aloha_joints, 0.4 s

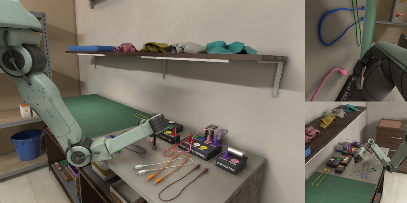R joints 36 20 97 -112 108 45, 612 -117 40, 77 26 -58, -32 95 0, 10, tips 22 36 129, 24 77 131, 7 53 90, -13 48 80. Torso joints 501. Base. Camera -25 -810 468, 65 72 -25, 75 -66 3
[0.622, 0.352, 1.694, -1.959, 1.879, 0.787, 0.09, 0.022, 0.036, 0.129, 0.024, 0.077, 0.131, 0.007, 0.053, 0.090, -0.013, 0.048, 0.080, 0.501, 0.000, 0.000, 0.000]

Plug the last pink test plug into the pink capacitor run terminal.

[0.625, 0.330, 1.673, -1.974, 1.855, 0.736, 0.08, 0.022, 0.036, 0.129, 0.024, 0.077, 0.131, 0.007, 0.052, 0.089, -0.013, 0.048, 0.079, 0.501, 0.000, 0.000, 0.000]
